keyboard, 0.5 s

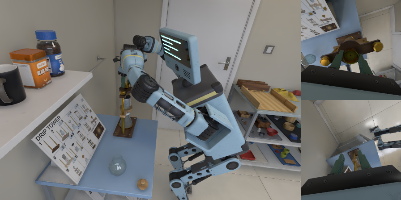R -60 402 1176, 0 100 1, 95 0 -30, 41. L -120 417 944, -10 99 7, 57 0 83, 44. Base. Camera 754, 4 48 88, 100 -7 0

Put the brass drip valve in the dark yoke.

L> f10 x16
